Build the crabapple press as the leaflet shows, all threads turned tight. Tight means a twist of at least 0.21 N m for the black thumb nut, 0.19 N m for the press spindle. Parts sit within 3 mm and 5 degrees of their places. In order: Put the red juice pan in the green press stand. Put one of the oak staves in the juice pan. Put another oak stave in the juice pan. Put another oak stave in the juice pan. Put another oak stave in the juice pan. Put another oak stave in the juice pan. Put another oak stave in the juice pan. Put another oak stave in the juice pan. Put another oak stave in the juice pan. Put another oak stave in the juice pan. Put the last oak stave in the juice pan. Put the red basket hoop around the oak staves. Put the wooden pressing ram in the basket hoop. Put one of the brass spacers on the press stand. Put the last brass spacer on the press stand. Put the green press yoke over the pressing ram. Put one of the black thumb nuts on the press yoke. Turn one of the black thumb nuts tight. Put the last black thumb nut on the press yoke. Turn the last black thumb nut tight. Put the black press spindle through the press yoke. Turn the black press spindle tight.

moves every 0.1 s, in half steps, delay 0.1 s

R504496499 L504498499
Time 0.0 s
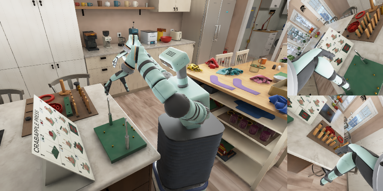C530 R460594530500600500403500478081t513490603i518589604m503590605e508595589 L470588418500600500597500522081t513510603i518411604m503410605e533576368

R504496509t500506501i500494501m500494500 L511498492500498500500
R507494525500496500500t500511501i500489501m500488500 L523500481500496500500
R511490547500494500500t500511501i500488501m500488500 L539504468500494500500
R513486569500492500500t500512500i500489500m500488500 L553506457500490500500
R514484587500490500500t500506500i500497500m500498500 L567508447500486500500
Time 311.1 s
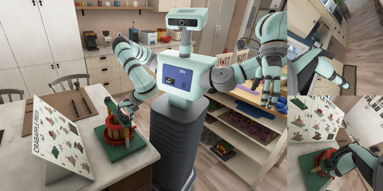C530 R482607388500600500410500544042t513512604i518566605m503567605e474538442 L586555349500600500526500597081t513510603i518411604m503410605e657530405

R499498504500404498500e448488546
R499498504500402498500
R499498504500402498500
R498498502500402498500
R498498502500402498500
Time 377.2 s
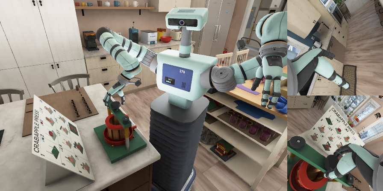C530 R468603411500600501413500450058t513504605i518575605m503575605e446534480 L586555349500600500526500597081t513510603i518411604m503410605e657531404

R500498502500404498500
R498496502500440498500
R496496501498480498500
hold
hold
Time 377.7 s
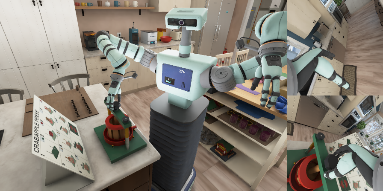C530 R467603411500600500463500407058t513504605i518575605m503575605e440540496 L586555350500600500526500597081t513510603i518411604m503410605e657531404

R502496502
hold
hold
R501498504
hold
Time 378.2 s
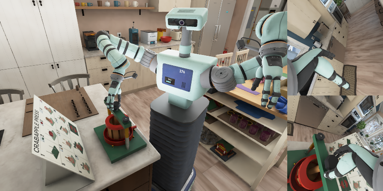C530 R468603411500600500463500407058t513504605i518575605m503575605e440540496 L586555350500600500526500597081t513510603i518411604m503410605e657531404

hold
Rt500501500i500496500m500497500
Rt500507500i500494500m500495500
Rt500509500i500494500m500495500
Rt500504500i500494500m500495500
Rt500503500i500495500m500495500
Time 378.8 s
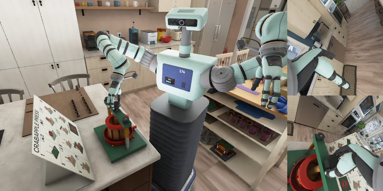C530 R468603411500600500462500407048t513510605i518569605m503570605e440540496 L586555350500600500526500597081t513510603i518411604m503410605e657531404

Rt500506499i500495500m500498500
Rt502526494i499484497m500493498
Rt504542485i499473493m500487497
R500496502500508500500t505546481i499469491m501485496
R500496502500546500500t505546480i499468489m501483495
R500498500500588500500t504541484i499471492m501485496
R500498500500606500500t502534489i499475494m501487497
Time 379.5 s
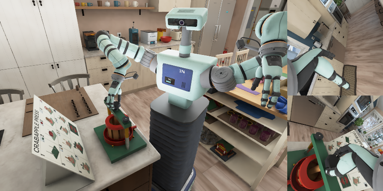C530 R468603411501600500449500414042t513513604i518567605m503567605e441539493 L586555350500600500526500597081t513510603i518411604m503410605e657531404

R500496500500608502500t501527493i500481496m501491498
R498498502502610502500t500519496i500486498m501493499
R498498502500610502500t501513498i500490499m500495499
R499496504500610502500t501510499i500493500m500496500
R501496504500610500500t502508500i499494500m500497500e529516438
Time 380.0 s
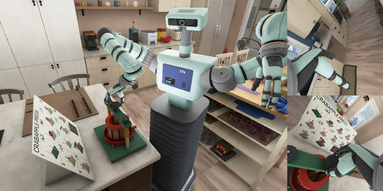C530 R467603411500600500400500499043t511511604i518567605m503567605e452533469 L587555349500600500526500597081t513510603i518411604m503410605e657531404

R501498504500610500500i499495500
R501498504500608500500t502513499i499491499m500495499
R503498504500608500500t503522496i499485497m501492498
R503498504500608500500t504532491i499478495m501488497
R501498504500608500500t503534490i499476494m501487497
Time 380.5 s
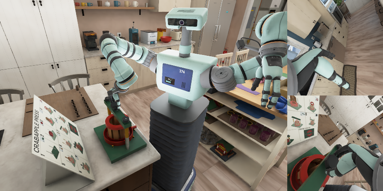C530 R467603411500600500449500586043t513512605i518568606m503568605e457539456 L586555349500600500526500597081t513510603i518411604m503410605e657531404

R500498502500608500500t502531491i499477495m500488497
R500498502500608500500t501527493i499480496m500490498
R503498504500608500500t501522495i498483497m500491498
R502498502498610500500t500516497i498487498m500494499
R502498502498610500500t500513498i498490499m500495499
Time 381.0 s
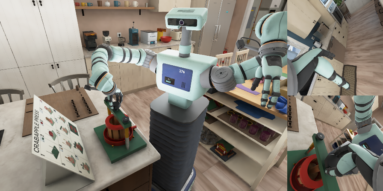C530 R467603411500600500548500588043t514512605i519567606m503567605e448554459 L586555350500600500526500597081t513510603i518411604m503410605e657531405

R502498502500608500500t499510499i499492499m500497499
R502498502500610500500t499508499i499493499
R502498502500610500500t499513498i499491499m501496499
R500498502500610500500t500521496i499486498m501494499
R500498500500612500500t501533491i499479495m501490498
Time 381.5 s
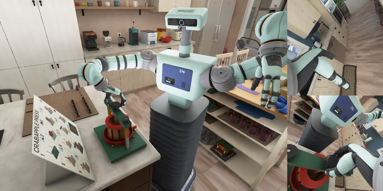C530 R467603411499600500599501514044t514510605i518567605m503567605e437575477 L586555350500600500526500597081t513510603i518411604m503410605e657531404

R500498500500610500500t503538488i499475494m500488497
R502498502500610500500t502536489i499476494
R502498500500608498500t502533491i499478495
R500498500500598498500t502527493i498482496m501491498e498512531
R500500500500586500500t502521496i498486498m501494499e503524504
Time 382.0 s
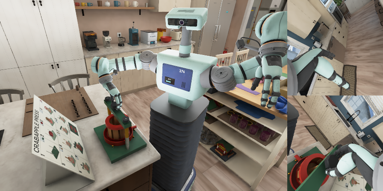C530 R467603411499600500562501422042t512512605i519566605m503567605e434584495 L586555350500600500526500597081t513510603i518411604m503410605e657531404

R502498500500570500500t502514498i498491499m500496500e514560475
R500498500500538498500t501510499i499493499m500497500e515554473
R500498502500512498500t501508499i499494499m500498499
R500498502i499495499
Rt501514498i499492499m501496499
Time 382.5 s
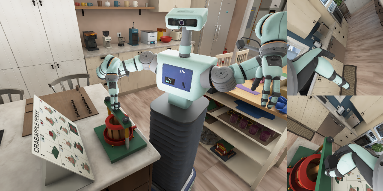C530 R467603411500600499507499400044t513510605i518567605m503567605e436594493 L586555350500600500526500597081t513510603i518411604m503410605e657531404

Rt502524496i499485498m501493499
Rt502528494i499483497m500492499
Rt501512499i500493499m500497499
Rt500499500i500501500m500501500
Rt500498500i500502500m500502500
Rt500497500i500502500m500502500
Rt500498500i500503500m500503500
Rt500496500i500505500m500505500
Rt500496500i500506500m500506500
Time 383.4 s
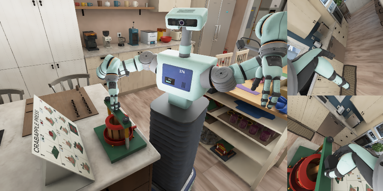C530 R467603411500600500507500400050t513507605i518570605m503569605e436593493 L586555349500600500526500597081t513510603i518411604m503410605e657531404

Rt500497500
hold
R500498502500498500500
R500498502500464500500
R501498504502422500500
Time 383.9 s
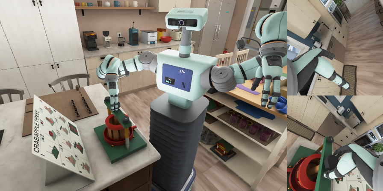C530 R467604411500600500511500401058t513504605i518575605m503574605e436594493 L586555350500600500526500597081t513510603i518411604m503410605e657531404

R500498502500402500500
R500496502500398500500
R500496502500396500500e502472457
R502496502500396498500
R502496502500396498500
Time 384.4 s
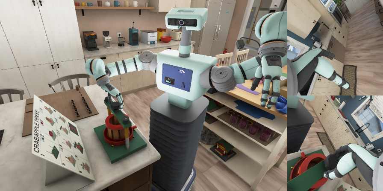C530 R467604411500600501586500450058t513504605i518575605m503575605e436590487 L586555350500600500526500597081t513510603i518411604m503410605e657531404

R500498502498396500500
R500496502498396500500
R500496502498396500500
R500496502498396500500
R502496502498398500500
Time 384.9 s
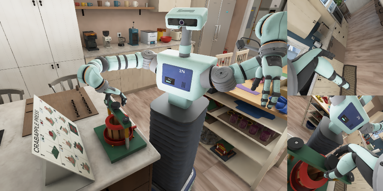C530 R467604411500600500590500544058t513504605i518575605m503575605e439572470 L586555349500600500526500597081t513510603i518411604m503410605e657531404

R502496502498398500500
R501498504498396500500
R499498504500396500500
R499498504500394500500
R499498504500396500500
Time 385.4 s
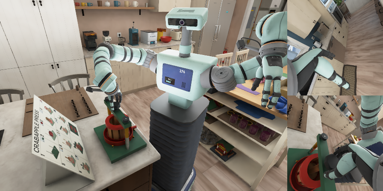C530 R467603411500600500513500599058t513504605i518575605m503575605e451549457 L587555349500600500526500597081t513510603i518411604m503410605e657531405

R501498504500396500500e524458498
R501498504498396500500
R499498504498396500500
R499496504500398500500
R498496502500398500500
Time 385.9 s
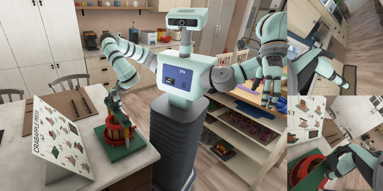C530 R467604411500600500431500572058t513504605i518575605m503575605e457537458 L587555349500600500526500597081t513510603i518411604m503410605e657531404

R500498502500398500500e474488548
R501498504500398498500
R499498504500398498500
R499498504500398498500
R501498504500398498500
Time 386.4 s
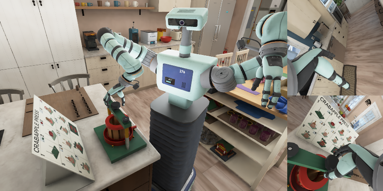C530 R467604411500600500404500473058t513504605i518575605m503575605e450533472 L586555349500600500526500597081t513510603i518411604m503410605e657531404

R500496502500400498500
R498496502498434500500
R498498502498476500500
R500498502500496498500
hold
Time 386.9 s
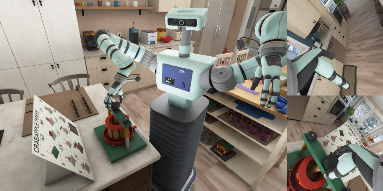C530 R467603411499600500436500423058t513504605i518575605m503575605e442537488 L586555350500600500526500597081t513510603i518411604m503410605e657531404

Rt500502500i500498500m500498500
Rt500505500i500495500m500495500
hold
Rt500505500i500495500m500495500
Rt500504500i500495500m500495500
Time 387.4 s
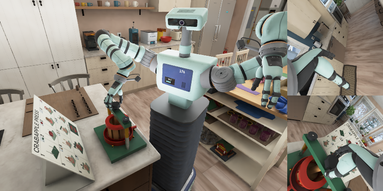C530 R467603411500600500436500423050t513508605i518570605m503570605e442537489 L586555350500600500526500597081t513510603i518411604m503410605e657531404

Rt500504500i500495500m500495500
Rt500504500i500497500m500499500
Rt501523496i499486498m500494499
Rt504540487i499475494m500488497
Rt505547480i499469490m501484495
R500498502500502500500t505544482
R500498500500536500500t505542483i499470491m501483495
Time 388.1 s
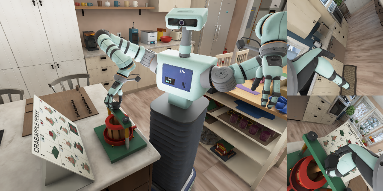C530 R468603411500600500436500424043t512512604i518567605m503567605e442538489 L586555350500600500526500597081t513510603i518411604m503410605e657531404

R500498500500580500500t504536489i498475494m500486497
R500498500500602500500t503529493i498480496m500489498
R500498500500606502500t503521496i497485498m500492499
R500498500500608502500t503514498i499490499m500494499
R500498502500608502500t504511499i499493499m500495499
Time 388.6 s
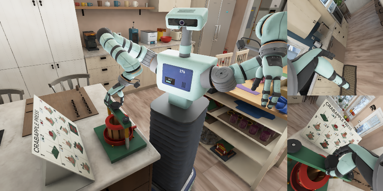C530 R467604411501600500402501482043t511511605i518567605m503567605e449533472 L587555349500600500526500597081t513510603i518411604m503410605e657531404

R500498502500608502500t504508499i499494499m500496499
R500498502500608500500
R500498502500608500500t503514498i499490499m500495499e509532462
R500496502500608502500t503524495i500483497m501491498
R500496502500606502500t504537489i500474494m501486497
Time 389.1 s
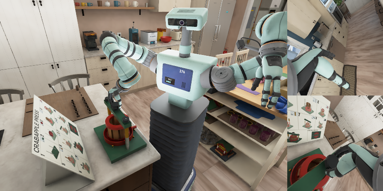C530 R467604411500600500433500574044t513511604i517568605m503567605e456537458 L586555350500600500526500597081t513510603i518411604m503410605e657531404

R500498502500606500500t505541486i499471492m501484496
R500498502500608500500t505538487i499473493
R500498502500608500500t504534489i498475494m500486496
R500498502500606500500t502527493i499480496m500489497e457562529
R500498502500606500500t501519496i499485497m500492498
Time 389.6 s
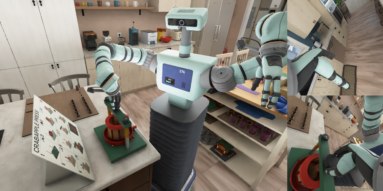C530 R467604411499600500526500596042t514513605i519568605m503567605e451550457 L586555350500600500526500597081t513510603i518411604m503410605e657531404

R500498502500608500500t500514498i499489499m501494499
R500498502500608500500t500510499i499491499m501495499
R500498502500606500500t499508499i499493499m501496499
R500498502500606500500
R500498502500608500500t500515498i499489499m500494499
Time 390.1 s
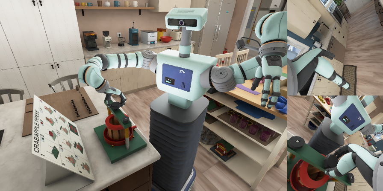C530 R467604411499600500596501529044t514510605i518568605m503567605e439569472 L586555350500600500526500597081t513510603i518411604m503410605e657531404

R500498502500608500500t501526495i499483497m500491498
R500498502500608498500t503538488i499475494m500487497
R500500502500606500500t503539487i499474493m500486496e492536565
R502500502500606500500t502536489i499476494m501488497e497534549
R502498502500606500500t502532491i499478495m501489497
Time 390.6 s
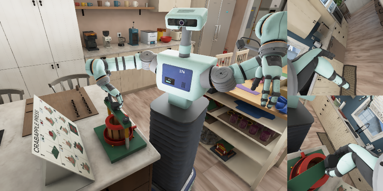C530 R467604411499600501575501434042t513512604i518567605m503566605e434582491 L586555350500600500526500597081t513510603i518411604m503410605e657531404

R502500502500598500500t502527494i499482497m501491498e501516516
R504500499500586502500t502519497i499487498m500493499e518582468
R502498500500572500500t502513498i499491499m500495499e535618438
R502498500499544496500t502510499i499494500m500497500e529574458
Rt501508499i499495499
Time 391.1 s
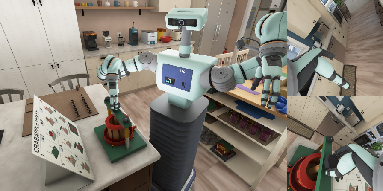C530 R467604411499600500505500400043t512511605i518567605m503566605e437598490 L586555350500600500526500597081t513510603i518411604m503410605e657531404

Rt502512499i499494500
Rt502520497i500490498m501495499
Rt502515498i500492499m501496499
Rt500503500i500498500m500499500
Rt500498500i500501500m500501500
Rt500498500i500502500m500502500
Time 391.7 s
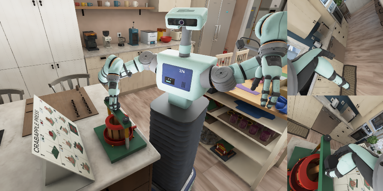C530 R467604411501600500493500400044t512509604i518566605m503566605e439600488 L586555350500600500526500597081t513510603i518411604m503410605e657531404

Rt500498500i500502500m500502500
R501498504t500497500i500503500m500503500
Rt501494500i500507500m500507500
Rt501496500i500506500
Rt501499500
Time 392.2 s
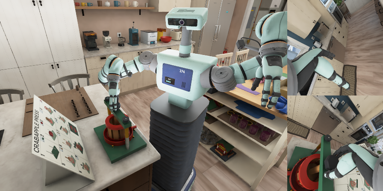C530 R467604411501600500493500400056t512504605i518572606m503572606e439600488 L586555350500600500526500597081t513510603i518411604m503410605e657531404

hold
R500498502500486500500
R500498502500446500500
R501498504500408500500
R500496502500394500500
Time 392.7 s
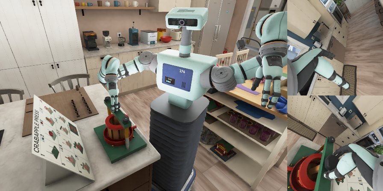C530 R467604411500600501521501402059t513503604i518575606m503575606e439601489 L586555350500600500526500597081t513510603i518411604m503410605e657531404

R500496502500392498500e497478474
R500498502500392498500
R500496502498392500500
R500496502498390500500
R502496502500390500500
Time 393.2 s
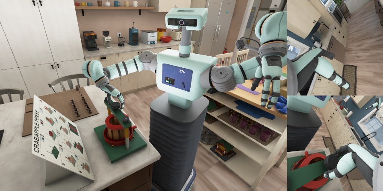C530 R467604411500600501595500467059t513503604i518575606m503575606e438593482 L586555349500600500526500597081t513510603i518411604m503410605e657531404

R502496502500392500500
R500496502498392500500
R500496502498392498500
R500496502498390500500
R501496504498390500500
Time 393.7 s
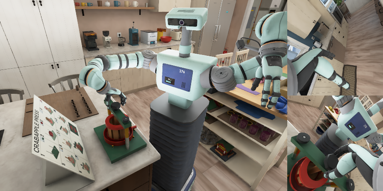C530 R467604411500600500577500564059t513503604i518575606m503575606e441568466 L586555349500600500526500597081t513510603i518411604m503410605e657531404

R501498504500392500500
R501498504500392500500
R499498504500390500500
R499498504500390500500
R499498504500392500500
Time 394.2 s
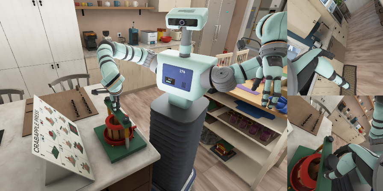C530 R467604411500600500484500599059t513503604i518575606m503575606e454545455 L587555349500600500526500597081t513510603i518411604m503410605e657531405

R499498504498392500500
R499498504498392500500
R501496504500392500500
R500496502500392498500e478484547
R500498502500392498500
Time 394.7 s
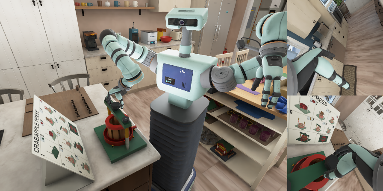C530 R467604411500600500407500536059t513503604i518575606m503575606e456534461 L587555349500600500526500597081t513510603i518411604m503410605e657531404

R499500504500392500500
R499498504500392500500
R501496504500408498500
R501496504500448498500
R498498502
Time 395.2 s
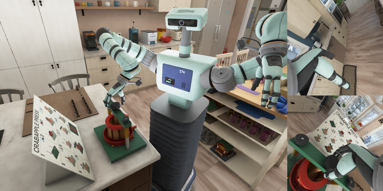C530 R468604411500600500416500446059t513503604i518575606m503575606e446534479 L586555350500600500526500597081t513510603i518411604m503410605e657531404

hold
hold
hold
hold
hold
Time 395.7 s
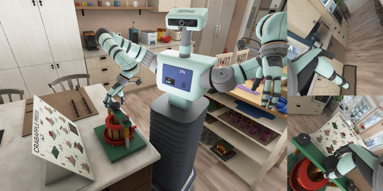C530 R468604411500600500417500444059t513503604i518575606m503575606e445535481 L586555349500600500526500597081t513510603i518411604m503410605e657531404

R499498504
R498498502
hold
hold
Rt500501500m500499500
Rt500505500i500494500m500495500
